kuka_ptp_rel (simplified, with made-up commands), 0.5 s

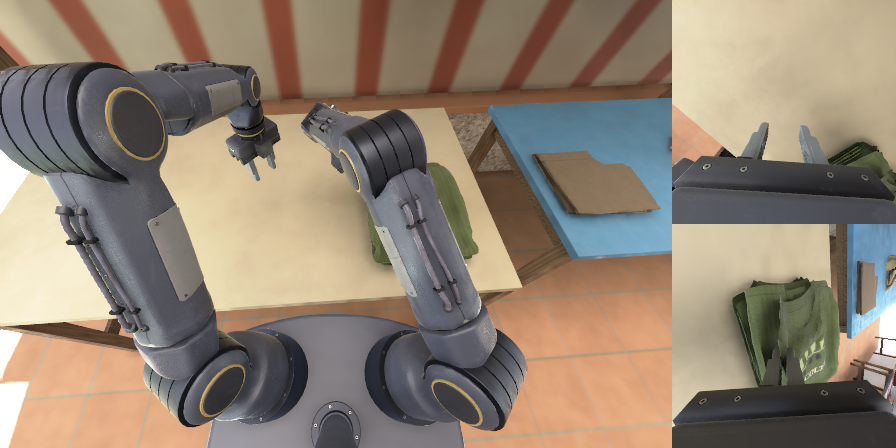R joints -41 67 -29 65 -28 77 -144, 562 -99 155, 4 -63 -78, -3 -78 63, 6. L joints -27 34 -28 86 -6 64 -125, 514 190 217, 0 0 -100, 76 -65 0, 44. Torso joints 534. Base. Camera 42 1 732, 52 0 -86, 1 -100 0

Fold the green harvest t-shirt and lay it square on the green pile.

R: PTP_REL {A1 0.17, A2 -13.83, A3 1.00, A4 11.07, A5 4.21, A6 -4.10, A7 2.24}
R: GRIP(7.1)
L: PTP_REL {A1 -0.18, A2 5.06, A3 3.00, A4 -6.17, A5 0.38, A6 1.86, A7 -4.18}
